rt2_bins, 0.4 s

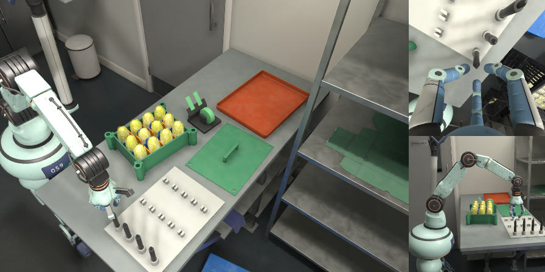R 528 -48 162, 0 0 -100, 2 -100 0, 31, tips 0 -24 147, 21 12 147, -20 12 146. Base. Camera 1125 -289 1152, -42 53 -74, 78 62 1

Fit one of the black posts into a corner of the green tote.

0 128 129 100 128 128 128 198 128 128 128 128 128 128 128 128 128 128 128 128
